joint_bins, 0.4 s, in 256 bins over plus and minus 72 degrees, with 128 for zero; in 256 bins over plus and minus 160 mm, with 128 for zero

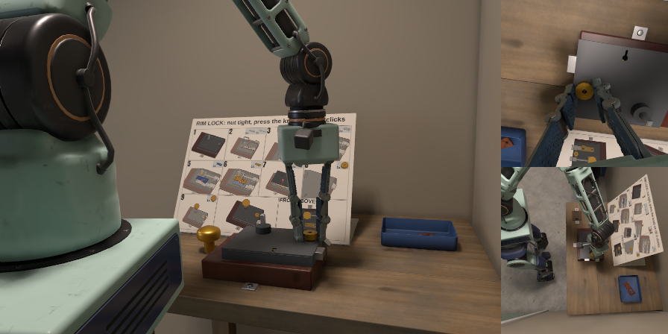R joints 7 33 -33 117 29 38 110, 387 -239 78, 0 0 -100, -21 98 0, 25. Torso joints 435. Base. Camera -299 -247 304, 97 15 -16, 15 -99 -5

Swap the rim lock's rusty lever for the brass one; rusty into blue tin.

128 128 128 128 128 128 128 74 128 128 128 128
